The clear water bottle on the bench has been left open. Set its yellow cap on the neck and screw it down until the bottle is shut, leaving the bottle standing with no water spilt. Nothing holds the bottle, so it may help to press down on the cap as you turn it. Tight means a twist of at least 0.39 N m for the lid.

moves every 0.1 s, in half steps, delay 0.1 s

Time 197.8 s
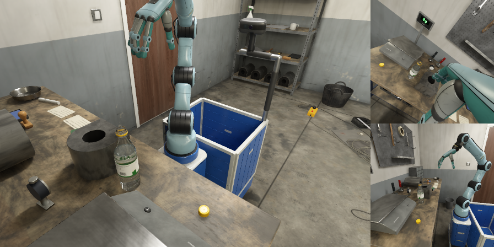C532 R478543432500600500438500422114t518487647i525624648m505625649r485625645l467623622e502543551

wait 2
Ri501500500r500488501l500497501
Ri502500500m502500500r500451492l502474508
Ri503500500r502430465l507437495
Rm502500500r503441437l509429462
Rr503473445l506454446
Rm501500500l502487457
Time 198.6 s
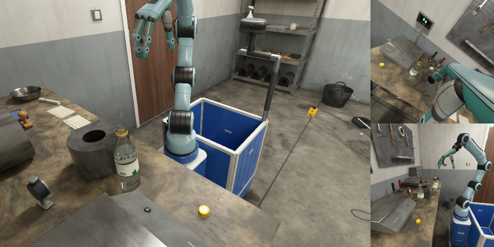C532 R478543432500600500438500422114t518487647i528624649m507625649r487553609l473559616e502543551

Rl500500483
Ri500499500r500500498l500501493
R503504495500498500500t500503501i500494501m500496500
R506508487500494500500t500507501i500491501m500493500r500500499
R514520471500488500500t500510501i500489500m500490500
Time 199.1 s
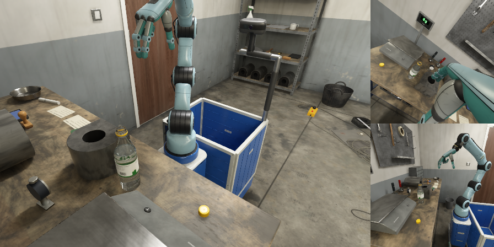C532 R479543432500600500438500422114t518488647i528622649m508624649r488548579l474546572e502543551

R520530453500480500500t500511500i500490500m500489500
R529546431500470500500t500510500i500490500m500489500
R537556415500462500500t500510500i500490500m500489500
R542564403498456499500t500511500i500489500m500490500
R545566398498454499500t500511500i500490500m500489500
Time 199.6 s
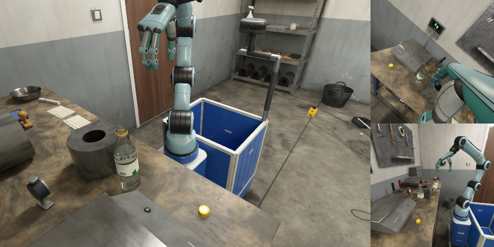C532 R483551420500600501452500412084t518504648i528604649m507607649r488548579l474546571e500541546

R544568396498454499500t500510500i500496500m500495500
R544570396498454499500t500503500i500497500m500495500
R546568397498454499500t500503500m500497500
R546570397498454499500t500503500i500496500r500500499l501501499
R544568396497456498500t501516498i500491499m500492498r500500497l501501497
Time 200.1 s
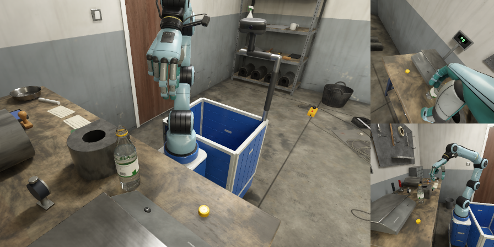C532 R493566398499600501486501401063t518515648i528595649m507596649r488548579l474546571e499536533

R544570396498456496500t500500499i500500499m500499500r500501500l501500500
R544568396498454496500t500497500i500503500r500500501l500500501
R544570396498454499500t499492501
R544568396498454499500
R544570396498454499500i500501500
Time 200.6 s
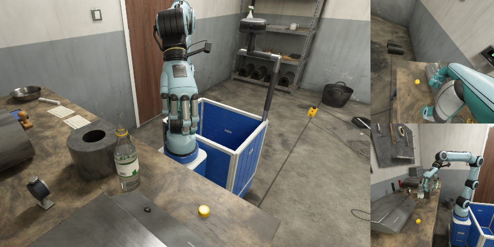C532 R502579377500600501517501401057t518519648i528593649m507594649r488548578l475547571e498531512

R544570396498454499500
R545574398498454499500
R539584408499454497500
R532598423498456496500
R522602446498464496500
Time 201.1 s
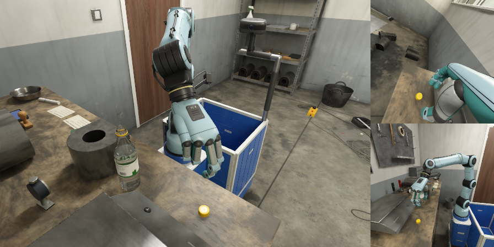C532 R513597352499600501553501415060t518516648i528595649m507594649r488548578l475547571e497530484

R514598466
R506578483498492499500
R501556494
R500530500
hold
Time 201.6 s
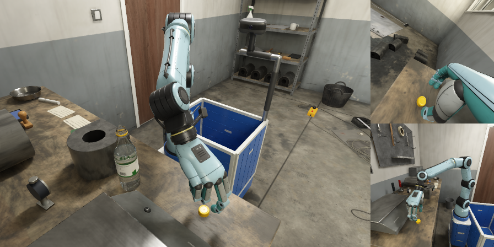C532 R516616345500600500566500425060t518517648i528595649m507594649r488548578l475547571e496533470

R500504500
hold
hold
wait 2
R500508500t500503500i500498500m500498500
R499520502t500506500i500495500m500495500
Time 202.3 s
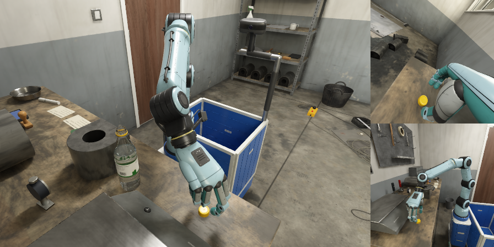C532 R516618345500600500566500425060t518517648i528595649m507594649r488548578l475547571e496534470

R499538502m500495500
R499550502t500505500i500495500m500495500
R499550502i500498500m500498500
R499542502t501517497i499492499m500492498r500501498l500500498
R500526500t500501500i500498500m500499500r500500501l501500500
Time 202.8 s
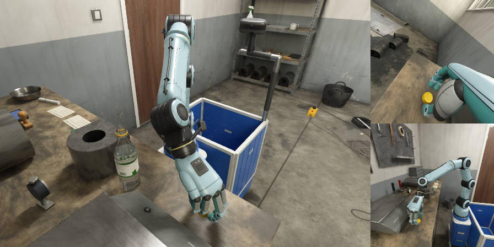C532 R516627345500600500566500425047t518524648i528588649m507588649r488548578l475547571e496535468

R500518500t500509498i500495499m500495499r500500499l500500499
R500510500t499493501i501502501m500503501r500500501l500500501
hold
Rt500493501i500503501
Rt500495501i500503500
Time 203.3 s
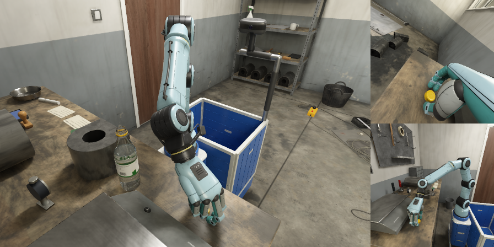C532 R515630345500600500566500425041t518527648i528585649m507586649r488548578l474547571e496535467

Rt500496501
Rt500501500i500498500m500498500
R500502500t500505500i500495500m500495500
R501502498
Rt500505500i500495500m500495500
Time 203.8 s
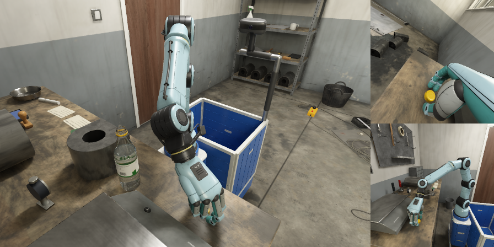C532 R515630345500600500566500425039t518527648i528583649m507583649r488548578l474547571e496535467

Rt500505500i500495500m500495500
R500502500t500505500i500495500m500495500
Rt500506500i500495500m500495500
Rt500506500i500495500m500495500
Rt500503500i500495500m500498500
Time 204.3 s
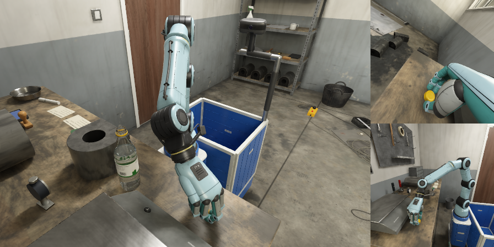C532 R515630345500600500566500425028t518531649i528576649m507576649r488548578l474547571e496535467

Rt500504499i500499500
R500500500t501515496i499495498m500494497r500500498l501500498
R500492500t502526492i498490496m500489495r500500496l501500497
R500478500500498500500t503533488i498485494m499485493
R497450501500490500500r500500496l501501497
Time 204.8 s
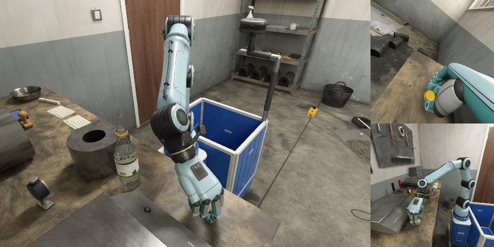C532 R515629345500600500566500425024t518533648i528575649m508575649r488548577l475547569e496535467

R493426503500480500500r500500497l501501497
R478402509500470500500t502530489i497485495r500500497
R461388518500464500500r500501497l500500497
R438386527500460500500
R425390533500458500500m500485494r500501497l500500497
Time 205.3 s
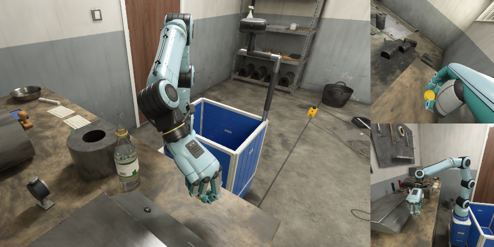C532 R512613346500600500577500436022t518535648i529574649m507575649r489548572l475548565e495534468

R418394536503458499500
R416396537503458499500r499501497l500501498
R416396537503458499500
R413396537502456501500
R409400540502456501500r500502499l500501499
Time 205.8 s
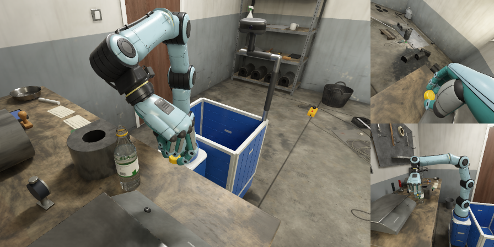C532 R493587355500600499594499467022t518535648i529574649m507575649r488550568l474549561e491532467

R405410542502456501500
R393434546503458502500
R386460549503460502500
R390486547504464500500
R406502540503468499500
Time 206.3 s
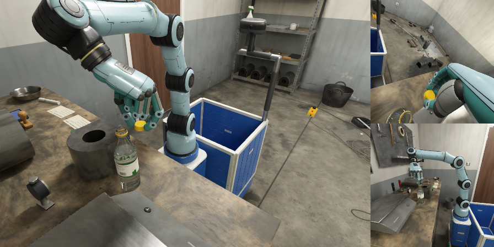C532 R471571365500600498600500498022t518535648i529574649m507575649r488551567l474550561e484533460

R431508530503476499500
R454508521503484502500
R476506511
hold
hold
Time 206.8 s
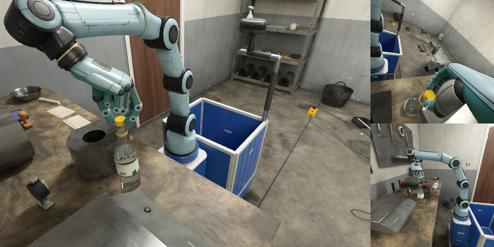C532 R459572370500600500599500512022t518535648i529574649m507575649r488551567l474550561e479535456

hold
hold
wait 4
R498504499
R498510499500498500500
R498518499
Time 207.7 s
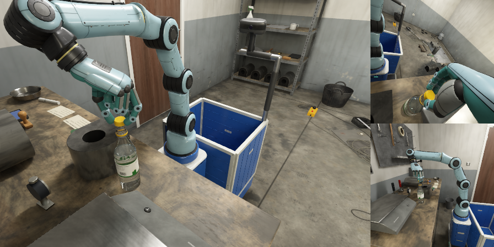C532 R459572370500600500599500513022t518535648i529574649m507575649r488551567l474550561e479535456

R498524499500496500500
R498524499
R498524499
R500522500
R500522500
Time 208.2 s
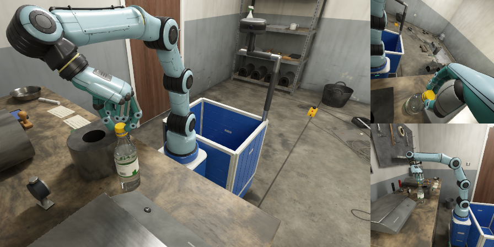C532 R458577370500600500599500514022t518535648i529574649m507575649r488551567l474550561e479535456

R501520498
R499520497
R499520497500500500500
hold
hold
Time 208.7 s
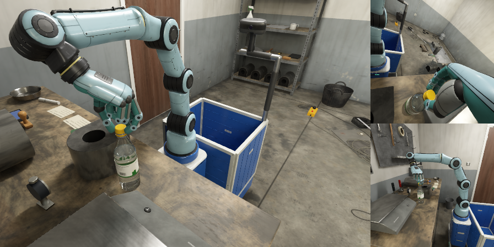C532 R458579370500600500599500515022t518534648i529574649m507574648r488551567l474550561e479535456

R499522497501504498500
R499528497501510498500
R499528497501530498500
R499528497502550501500
R499528497502578501500
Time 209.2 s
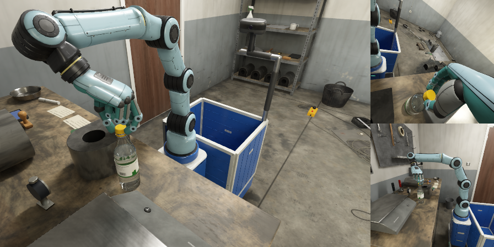C532 R459579370500600499600500504022t518534648i529573648m507574648r488551567l474550561e480535458

R498528499503600499500
R498528499501614498500
R498528499499618497500
R500528500498620499500
R499528502500618500500
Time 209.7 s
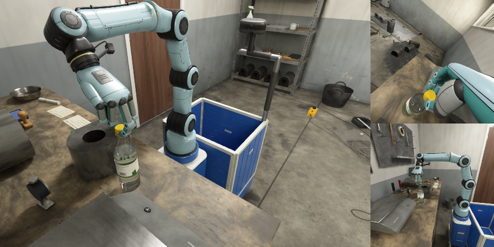C532 R459579370500600500575500433022t517534648i529573648m507573647r488551567l474550561e488531476

R500528500500614500500
R500528500500608500500
R500526500500600500500
R502526501500592500500
R502528501500586500500
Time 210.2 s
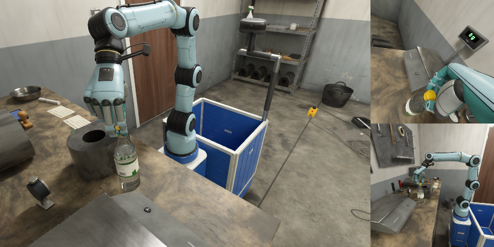C532 R459580370501600500501500400022t516534648i529573648m507574647r488551567l474550561e500530497

R502528501502582501500
R501528498502582501500
R501528498502582501500
R501528498502586501500
R501528498503590499500
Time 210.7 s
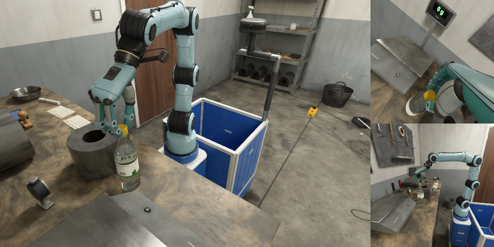C532 R459580370500600499442499419022t516534647i529573648m507574648r488551567l474550561e501530503

R502528497503598499500
R502528497504606500500
R502528497504614500500
R502528497506618499500
R502528497504620498500
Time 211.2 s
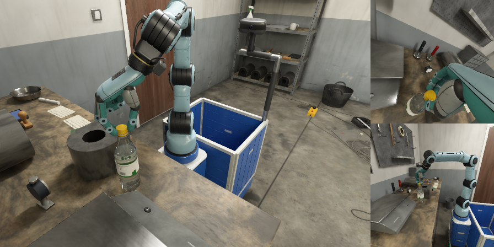C532 R459580370500600498401500483022t516534647i529573648m507574648r488551567l474550561e497530491

R502528497506620499500
R500528496506612499500
R501528494506594499500
R500524496506568499500
R502518497504538498500
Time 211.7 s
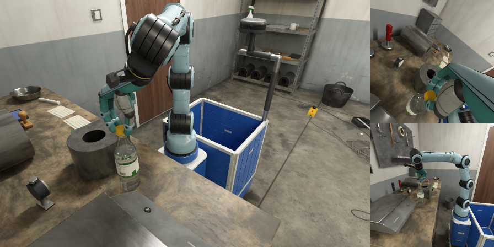C532 R459580370499600498420501561022t516534647i529573648m507574647r488551567l474550561e495532465

R502514497
R502510497
R501508498
hold
hold
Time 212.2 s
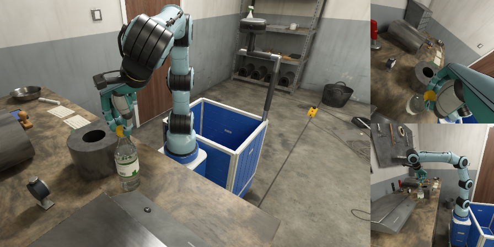C532 R459579370500600500428500569022t517534648i529573648m507574648r488551567l474550561e494533460

R501504498t503525492i497489497m500489496
R501500498t501510498i499496499m500496499
R501498498t500499500i501500500m500499500
R501496498i501500500m500500499
R500490500i500501500m500501500
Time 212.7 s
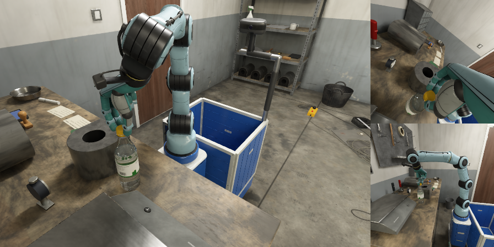C532 R459579370500600500428500569025t517532648i530574649m507575648r488551567l474550561e494533460

R500484500500496500500t500500499m500501500
R500480500500474500500t500499500i499503500m500502500
R500478500500446500500t500495500i499508500m500507500r500499502l500499502
R500480500500412500500t501492500i499511500m500511500r500500504l501497504
R502484501499386502500t501490500i500512500m500512501r500499505l501498506
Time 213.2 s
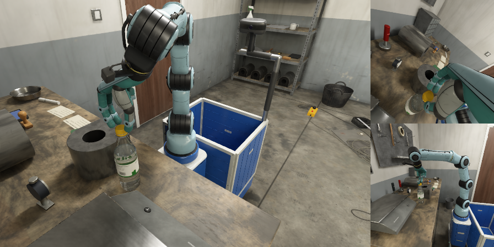C532 R459576369501600500415500553034t517529648i529580649m507581648r488551568l474549562e495532463

R501486503497370501500t501490500i500512500m500511500r500496505l501499503
R501488503497366501500t501489500i500511500m500511500r500497505l500500502
R501490503497372501500t500489500i500511500m500511500r500499505l500500502
R502492501497380501500t500489500i500511500m500511500r500501504
R501494503496392502500t500491500i500510500m500509500r500500503l500500502
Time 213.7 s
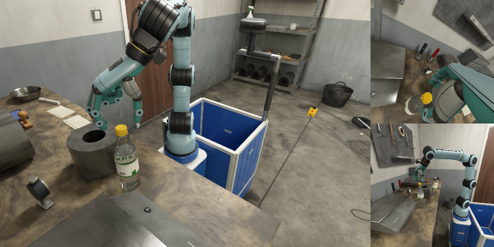C532 R459574369501600502408501461069t518512648i529599649m507599649r488548576l474547567e497529489

R499496502494406501500r500500502l501500502
R499496502494434501500
Rl501500502
R500498500498488499500
hold
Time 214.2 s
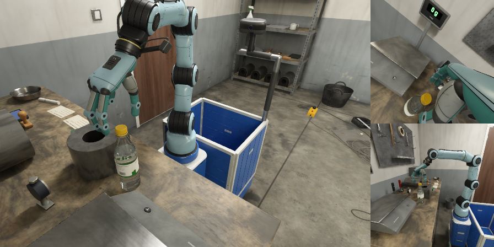C532 R459573370500600500441500419084t518505648i529607649m507606649r488548579l475547570e500530501

hold
hold
Rt508504501i500505500m500502501
Rt541527499i501519496m500512501r500497507l500500502
Rt564557482i502541485m500534499r498511542l499501522
Rt557582460i503552472m499560484r493563563l490528549
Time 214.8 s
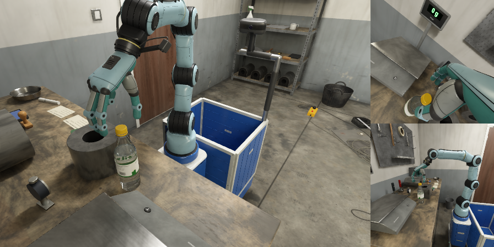C532 R459573370500600500442500419083t532511649i529614648m507610650r488547580l475547571e500530501

Rt514589445i502541473m498559473r491616534l478579541
Rt486565457m498532481r493611493l478594507
Ri500508491m499512489r497563473l483566483
Rt488511493m500506493l497527482
Rt493504499m500506494r500505495l501508492
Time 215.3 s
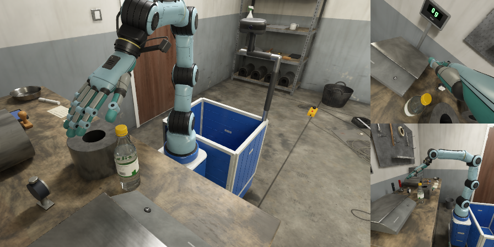C532 R459573370500600500442500419035t572621589i532669617m505678626r479670619l451641606e500530501

R498510499495500504500i500501499
R498524496490500508500
R496544491482500514500r500501499
R497560486475500517500r500499500
R495568485470500521500t501500500r500499500
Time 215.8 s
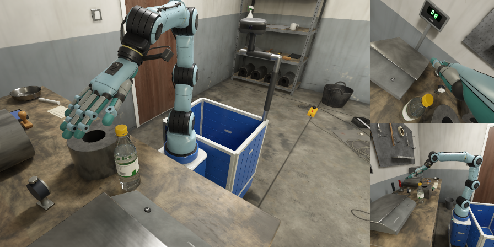C532 R458578368494600493442491419036t567624589i532671615m505683621r479673616l453646601e500530504

R495570485467500522500r500500499
R495568485467500522500t499500500r500501499
R496568483467500522500t498501500
R495562485471500520500t499500500
R496550488476498516500
